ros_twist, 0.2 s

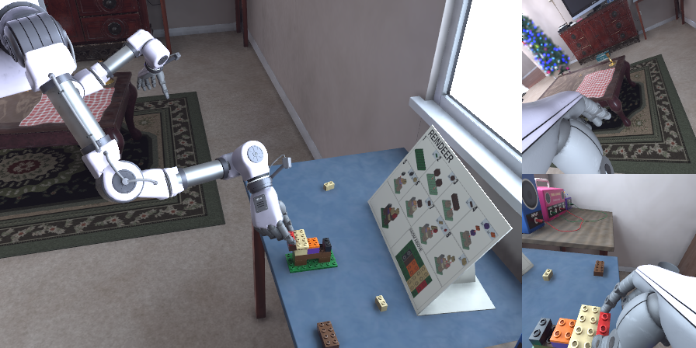R 399 -642 843, 37 -29 -88, -67 -74 -4, 16, tips 16 23 124, 22 65 126, 5 45 63, -12 43 56, -28 41 51. L 520 272 864, 12 0 -99, 4 -100 0, 96, tips 15 12 123, 26 -105 124, 5 -106 125, -16 -106 122, -40 -102 103. Base. Camera -174 -1282 1664, 49 64 -59, 79 -62 -2

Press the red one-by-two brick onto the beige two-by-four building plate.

right_twist: {linear: {x: 0.001, y: -0.003, z: 0.020}, angular: {x: -0.01, y: -0.02, z: 0.04}}
right_gripper: {position: 0.017}
right_thumb: {thumb_x: 0.005, thumb_y: -0.006, thumb_z: 0.000}
right_index: {index_x: 0.000, index_y: 0.010, index_z: 0.000}
right_middle: {middle_x: 0.000, middle_y: 0.000, middle_z: 0.000}
right_ring: {ring_x: 0.000, ring_y: 0.000, ring_z: 0.000}
right_little: {little_x: 0.000, little_y: 0.000, little_z: 0.000}
left_twist: {linear: {x: 0.000, y: 0.000, z: 0.000}, angular: {x: 0.00, y: 0.00, z: 0.00}}
left_gripper: {position: 0.096}
left_thumb: {thumb_x: 0.000, thumb_y: 0.000, thumb_z: 0.000}
left_index: {index_x: 0.000, index_y: 0.000, index_z: 0.000}
left_middle: {middle_x: 0.000, middle_y: 0.000, middle_z: 0.000}
left_ring: {ring_x: 0.000, ring_y: 0.000, ring_z: 0.000}
left_little: {little_x: 0.000, little_y: 0.000, little_z: 0.000}
cmd_vel: {linear: {x: 0.000, y: 0.000}, angular: {z: 0.00}}
